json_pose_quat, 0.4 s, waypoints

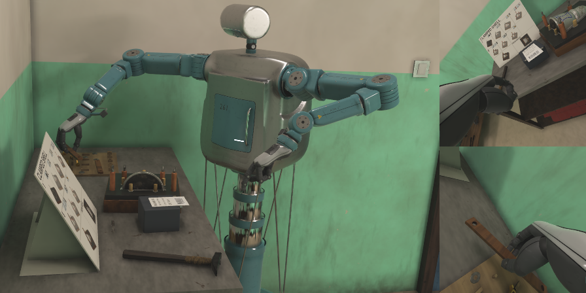R 527 -455 944, 1 0 -100, 98 -21 1, 15, tips 16 31 124, 21 60 125, 4 60 125. L 379 359 988, 0 0 -100, -95 30 0, 0, tips 33 -78 95, 29 -110 121, 5 -40 64. Base. Camera 1661 1331 1535, -72 -65 -26, -68 73 6
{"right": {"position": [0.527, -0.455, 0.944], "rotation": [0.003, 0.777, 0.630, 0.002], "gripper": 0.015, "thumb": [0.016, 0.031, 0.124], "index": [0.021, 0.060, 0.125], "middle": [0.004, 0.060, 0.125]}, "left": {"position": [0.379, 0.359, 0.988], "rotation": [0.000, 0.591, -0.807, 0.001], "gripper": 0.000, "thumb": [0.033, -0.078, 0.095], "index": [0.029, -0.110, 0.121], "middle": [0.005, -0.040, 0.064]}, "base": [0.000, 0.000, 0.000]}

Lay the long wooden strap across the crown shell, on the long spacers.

{"right": {"position": [0.526, -0.308, 0.973], "rotation": [-0.003, 0.649, 0.761, 0.002], "gripper": 0.000, "thumb": [0.017, 0.048, 0.119], "index": [0.021, 0.051, 0.122], "middle": [0.004, 0.053, 0.122]}}
